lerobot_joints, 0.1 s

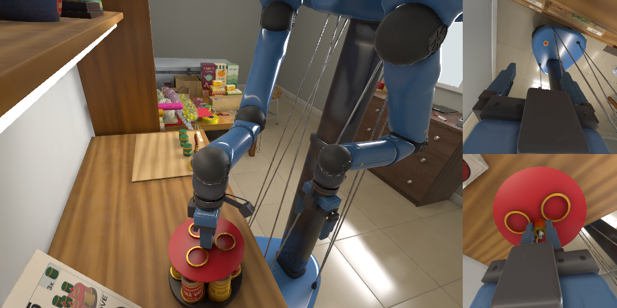R joints -44 34 69 -1 -102 78, 476 166 158, 1 -1 -100, -55 -83 0, 25. L joints 0 -46 143 0 -97 0, 166 216 131, 0 0 -100, 0 -100 0, 94. Torso joints 807. Base. Camera 629 516 645, -42 -74 -53, -89 45 8
{"right_j1.pos": -44.1, "right_j2.pos": 33.7, "right_j3.pos": 68.6, "right_j4.pos": -0.5, "right_j5.pos": -102.3, "right_j6.pos": 77.7, "right_grip.pos": 27, "left_j1.pos": 0.2, "left_j2.pos": -45.9, "left_j3.pos": 142.9, "left_j4.pos": 0.0, "left_j5.pos": -97.0, "left_j6.pos": -0.1, "left_grip.pos": 100, "t1.pos": 807.1, "forward.pos": 0.0, "left.pos": 0.0, "turn_left.pos": 0.0}

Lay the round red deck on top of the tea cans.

{"right_j1.pos": -44.0, "right_j2.pos": 33.5, "right_j3.pos": 66.4, "right_j4.pos": -0.3, "right_j5.pos": -99.9, "right_j6.pos": 77.5, "right_grip.pos": 0, "left_j1.pos": 0.2, "left_j2.pos": -45.9, "left_j3.pos": 142.9, "left_j4.pos": 0.0, "left_j5.pos": -97.0, "left_j6.pos": -0.1, "left_grip.pos": 100, "t1.pos": 807.1, "forward.pos": 0.1, "left.pos": 0.1, "turn_left.pos": 0.0}
